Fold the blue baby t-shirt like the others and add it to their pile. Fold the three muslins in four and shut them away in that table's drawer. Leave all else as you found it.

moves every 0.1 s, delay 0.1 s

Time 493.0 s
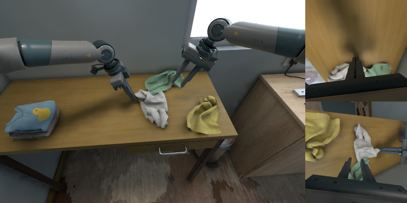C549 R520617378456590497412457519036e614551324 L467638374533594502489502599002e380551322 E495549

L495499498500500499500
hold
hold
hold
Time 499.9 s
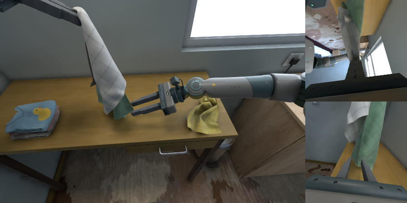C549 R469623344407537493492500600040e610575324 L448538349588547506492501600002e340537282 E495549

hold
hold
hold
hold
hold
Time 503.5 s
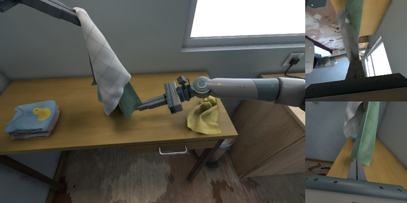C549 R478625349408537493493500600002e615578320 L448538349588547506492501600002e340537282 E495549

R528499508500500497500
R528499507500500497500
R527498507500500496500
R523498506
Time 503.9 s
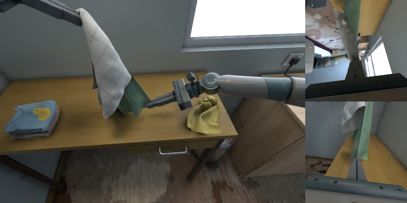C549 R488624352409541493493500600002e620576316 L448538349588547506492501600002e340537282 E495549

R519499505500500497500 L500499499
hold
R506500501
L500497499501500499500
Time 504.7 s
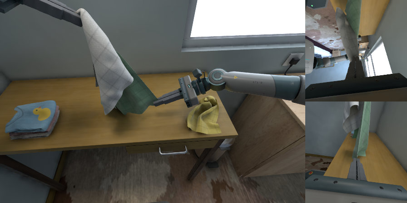C549 R493624354410543493493500600002e624574314 L448538349588547506492501600002e340537282 E495549

L499498499
hold
hold
hold
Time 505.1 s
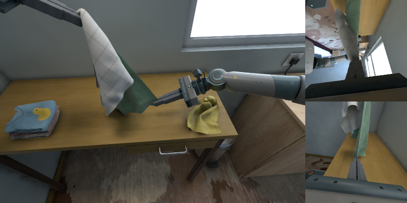C549 R493624354410543493493500600002e624574314 L448538349588547506493501600002e340537282 E495549

hold
hold
hold
hold
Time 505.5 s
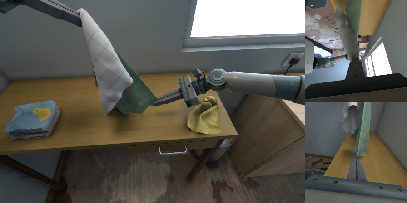C549 R493624354410543493493500600002e624574314 L448538349588547506492501600002e340537282 E495549

hold
hold
hold
hold
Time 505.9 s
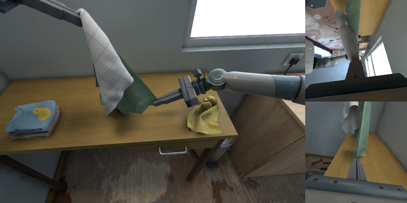C549 R493624354410543493493500600002e624574314 L448538349588547506492501600002e340537282 E495549

hold
hold
hold
hold
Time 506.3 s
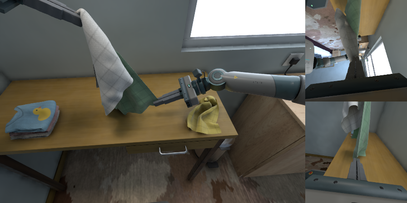C549 R493624354410543493493500600002e624574314 L448538349588547506492501600002e340537282 E495549

hold
hold
hold
hold
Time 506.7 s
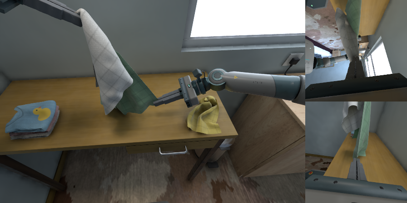C549 R493624354410543493493500600002e624574314 L448538349588547506492501600002e340537282 E495549

hold
hold
hold
hold
hold
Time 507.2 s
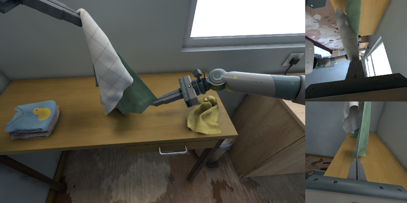C549 R493624354410543493493500600002e624574314 L448538349588547506492501600002e340537282 E495549

hold
hold
hold
L500508498
L501520497
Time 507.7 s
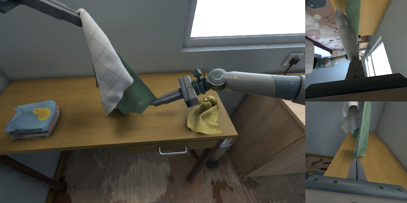C549 R493624354410543493493500600002e624574314 L448538349588547506492501600002e340537282 E495549

L502533497
L503542497
L504547497e496517496
L504548497
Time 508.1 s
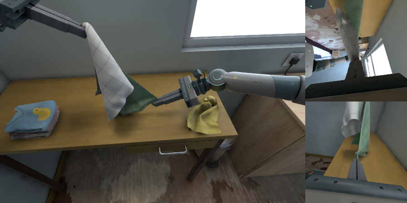C549 R494624354410544493493500600002e624574314 L448548349588547507492500600002e338542281 E495549

L504548497
L504548496
L504543496
L503535497
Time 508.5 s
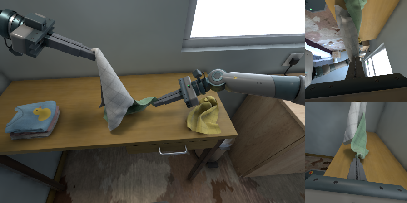C549 R493624354410544493493500600002e624574314 L450565348588546506493501600002e337549279 E495549

L502522498
hold
hold
hold
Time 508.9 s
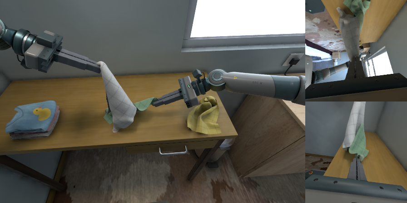C549 R493624353410544493493500600002e624574314 L450574348588546506492501600002e337553278 E495549

hold
hold
hold
hold
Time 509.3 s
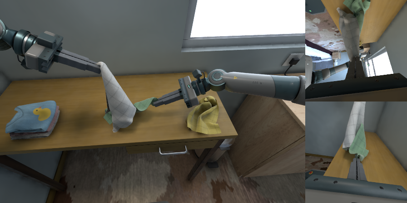C549 R493624354410544493493500600002e624574314 L450575348588547506492501600002e337553278 E495549

hold
hold
hold
hold
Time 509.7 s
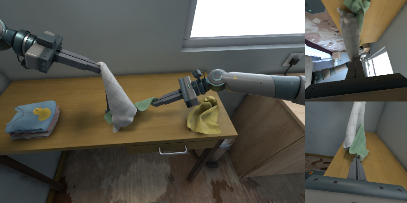C549 R493624354410544493493500600002e624574314 L450575348588547506492501600002e337553278 E495549

hold
hold
hold
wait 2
R506496504500500501500 L496499502
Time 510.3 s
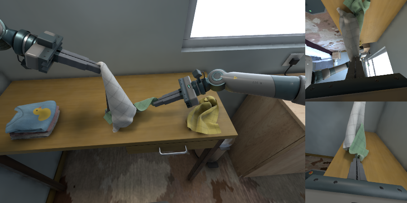C549 R493624354410544493493500600002e624574314 L450575348588547506492501600002e337553278 E495549

R513493510500500503500 L492498505500500499500
R520490516500500504500 L487497509500500498500
R524488520500500505500 L485496511
R526487522500500506500 L483495512500500497500
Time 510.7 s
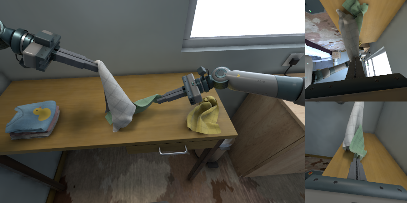C549 R498622357409541493493500600002e625575312 L447574350589545506493501600002e337554278 E495549

R527487523500500506500 L483496513
R527487523500500506500e502504497 L483496513500500497500
R526486522500500505500 L483496513501500497500
R524487520500500505500 L484496511e501501502
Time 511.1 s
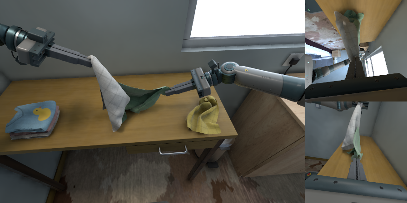C549 R507618365406535493493500600002e627577309 L441573355590543506493501600002e337555278 E495549

R520489517500500504500 L487497509501500498500
R513493510 L492497505
R506496505
hold
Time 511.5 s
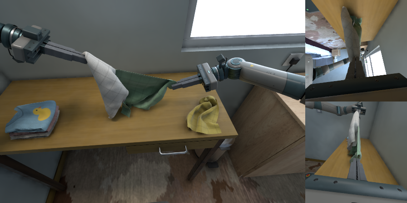C549 R513615371405531493492500600002e628578308 L437572358591541506493500600002e337555278 E495549

hold
hold
hold
hold
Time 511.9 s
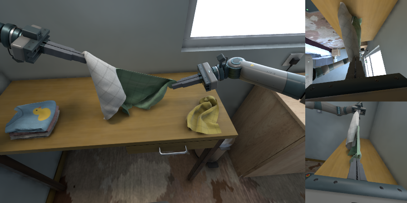C549 R513615371405531493493500600002e627577309 L437572358591541506493500600002e337555278 E495549

hold
hold
hold
hold
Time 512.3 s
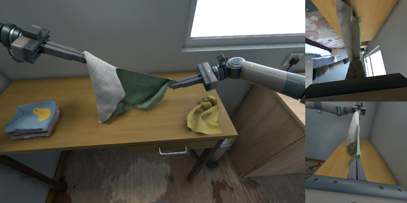C549 R513615371405531493493500600002e627577309 L437572358591541506493500600002e337555278 E495549

hold
hold
R503499499 L498499499
R506499499 L496499498
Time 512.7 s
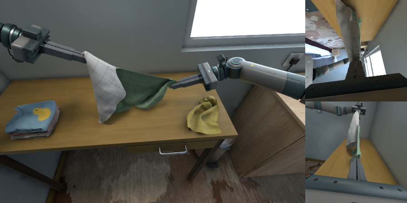C549 R513615371405531493493500600002e627577309 L437572358591541506493500600002e337555278 E495549

R509499500 L495499498
R510499500 L494499498
R510499500 L494499498
R509500499 L494499498
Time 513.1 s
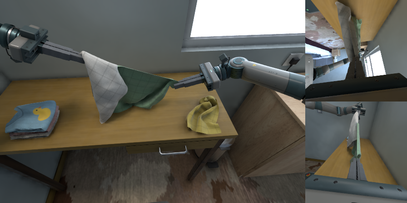C549 R516615371405531493493500600002e628577308 L435572358591541507493500600002e336555278 E495549

R506500499
hold
hold
hold
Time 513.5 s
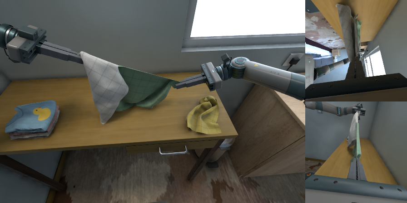C549 R517615371405531493492500600002e629577307 L434572358591541506493500600002e336555277 E495549

hold
hold
hold
hold
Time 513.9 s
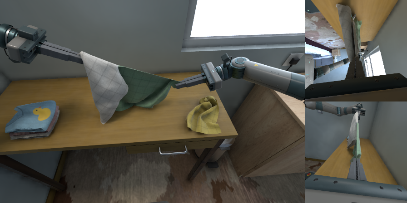C549 R518615371405531493492500600002e629577307 L434572358591541506493500600002e336555277 E495549

hold
hold
hold
R504500499 L497498499
R507500500 L495498499
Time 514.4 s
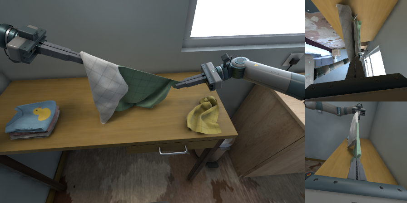C549 R518615371405531493492500600002e629577307 L434572358591541506493500600002e336555277 E495549

R509500500 L494498499
R509500500 L494498499
L495498499
hold
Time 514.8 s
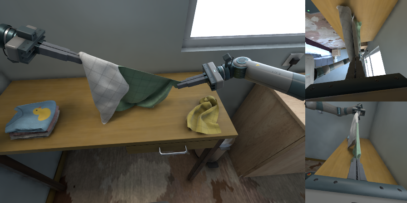C549 R519615372405531493492500600002e629577306 L433572358591541506493500600002e336555277 E495549

L496498499
hold
hold
hold
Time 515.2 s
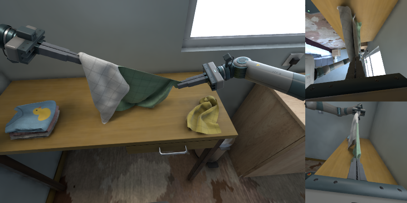C549 R519615372405531493492500600002e630577306 L433572358591541506493500600002e336555277 E495549

hold
L497497499
hold
hold
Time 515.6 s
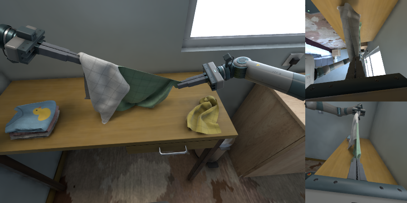C549 R519615372405531493492500600002e630577306 L433572358591541506493500600002e336555277 E495549

hold
hold
hold
hold
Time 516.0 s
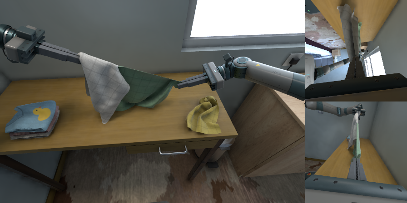C549 R519615372405531493492500600002e630577306 L433572358591541506493500600002e336555277 E495549

hold
R508500500 L494497499
R511500500 L492497499
R511501500 L492497499
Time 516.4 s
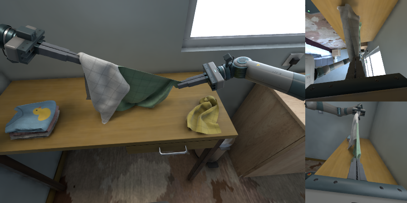C549 R520614372405531493492500600002e630577306 L433572358591541506493500600002e336555277 E495549

hold
L495497499
R505501500
hold
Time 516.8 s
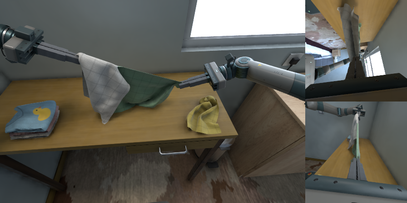C549 R521614372405530493492500600002e630577306 L432572358591541506493500600002e336555276 E495549

hold
hold
hold
hold
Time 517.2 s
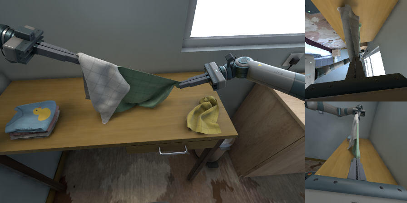C549 R521614372405530493492500600002e630577306 L432572358591541506493500600002e335555276 E495549

hold
hold
hold
hold
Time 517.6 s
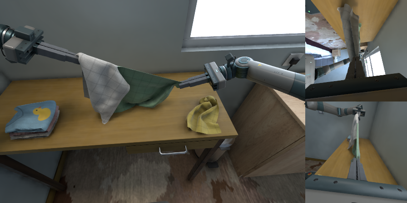C549 R521614372405530493492500600002e630577306 L432572358591541506493500600002e335555276 E495549

hold
hold
hold
hold
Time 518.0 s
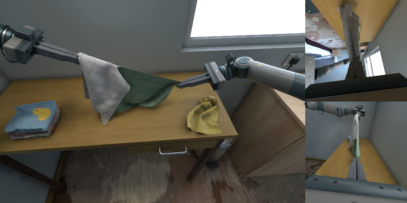C549 R521614372405530493492500600002e630577306 L432572358591541506493500600002e335555276 E495549

hold
hold
R509501500 L492497498
R513501501 L489497498
R513501501 L489496498
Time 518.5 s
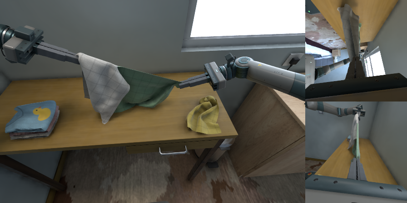C549 R521614372405530493492500600002e630577306 L431572358591541506493500600002e335555276 E495549

L492496499
hold
hold
hold
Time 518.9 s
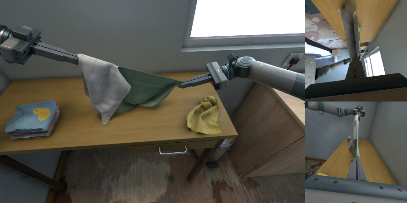C549 R523614372405530492492500600002e631577305 L430572357591541506493501600002e335556275 E495549

hold
hold
hold
hold
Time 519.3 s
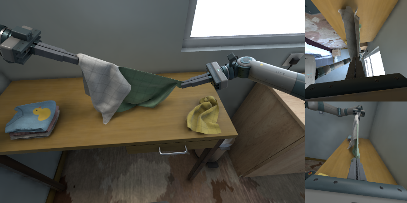C549 R523614372405530492492500600002e631577305 L430572357591541506493501600002e335556275 E495549

hold
hold
hold
hold
hold
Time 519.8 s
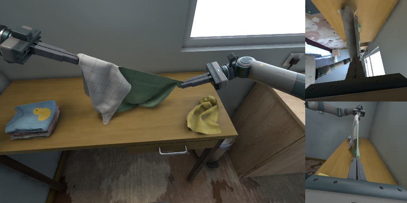C549 R523614372405530492492500600002e631577305 L430572357591541506493501600002e335556275 E495549

R510501500 L492497499
R513501500 L488497498
R513502500
R510502500 L491496499500499499500
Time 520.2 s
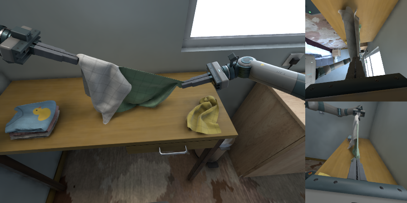C549 R524614372405530493492500600002e631577305 L429573357591541506493501600002e335556275 E495549

hold
hold
L493495499
hold
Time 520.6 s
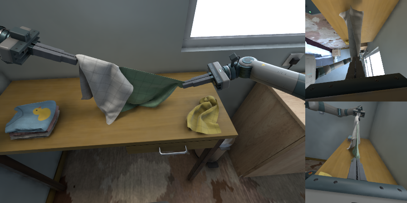C549 R525614372405530492492500600002e631577304 L428573357591541506493501600002e335556275 E495549

hold
hold
hold
hold
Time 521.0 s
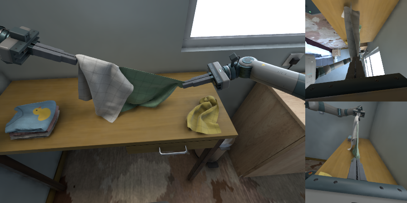C549 R525614372405530492492500600002e631577304 L428573357591541506493501600002e335556275 E495549

hold
hold
hold
hold
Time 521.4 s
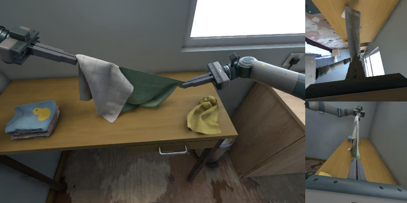C549 R525614372405530492492500600002e631577304 L428573357591541506493501600002e335556275 E495549

R512502501 L490495499
R516502501 L487495499
L487495499
L489495499
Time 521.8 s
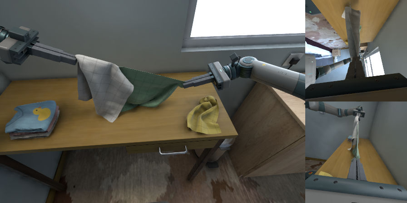C549 R526614372405530492492500600002e632577304 L427573357591541506493501600002e335556274 E495549

hold
hold
hold
hold
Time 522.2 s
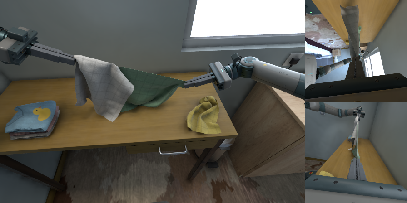C549 R527614372405530492492500600002e632577304 L427573357591541506493501600002e334556274 E495549

hold
hold
hold
hold
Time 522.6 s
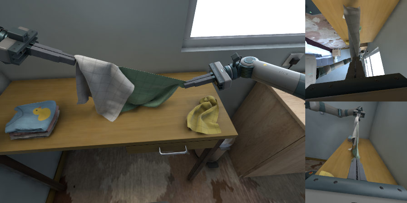C549 R527614372405530492492500600002e632577304 L427573357591541506493501600002e334556274 E495549

hold
hold
hold
hold
